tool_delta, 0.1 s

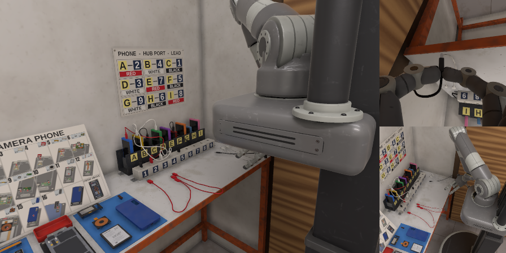R 321 422 986, -10 83 54, -92 13 -38, 1, tips 0 -15 157, 30 124 157, 0 9 160, -30 124 157. Base. Camera 1267, -1 27 96, 100 4 0

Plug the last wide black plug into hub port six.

R501504494505505516499t500513493i500502498m500478486r500502498
